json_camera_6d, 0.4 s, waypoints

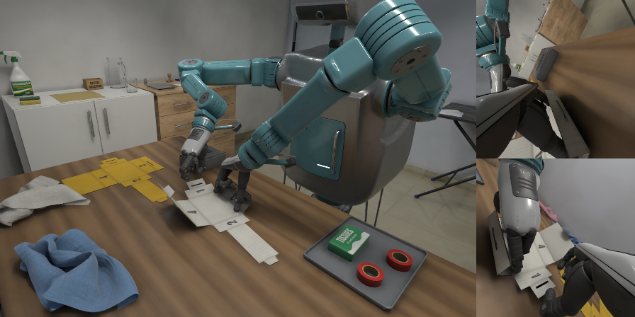R -123 55 783, -10 95 28, -40 22 -89, 27, tips 16 18 107, 16 76 108, 6 43 73. L -30 101 744, -28 93 23, 56 36 -75, 61, tips 13 5 124, 14 -97 125, 6 -44 72. Base. Camera 408, 3 -91 -40
{"right": {"position": [-0.123, 0.055, 0.783], "rotation": [0.912, 0.203, -0.355, -0.396, 0.217, -0.892], "gripper": 0.027, "thumb": [0.016, 0.018, 0.107], "index": [0.016, 0.076, 0.108], "middle": [0.006, 0.043, 0.073]}, "left": {"position": [-0.030, 0.101, 0.744], "rotation": [0.780, 0.083, 0.621, 0.558, 0.359, -0.748], "gripper": 0.061, "thumb": [0.013, 0.005, 0.124], "index": [0.014, -0.097, 0.125], "middle": [0.006, -0.044, 0.072]}, "base": [0.000, 0.000, 0.000]}

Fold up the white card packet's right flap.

{"right": {"position": [-0.127, 0.067, 0.784], "rotation": [0.990, 0.073, -0.117, -0.128, 0.165, -0.978], "gripper": 0.030, "thumb": [0.016, 0.016, 0.107], "index": [0.015, 0.078, 0.108], "middle": [0.006, 0.044, 0.074]}, "left": {"position": [-0.030, 0.108, 0.745], "rotation": [0.781, 0.078, 0.619, 0.557, 0.361, -0.748], "gripper": 0.058, "thumb": [0.015, 0.003, 0.125], "index": [0.015, -0.096, 0.126], "middle": [0.006, -0.044, 0.072]}, "base": [0.000, 0.000, 0.000]}
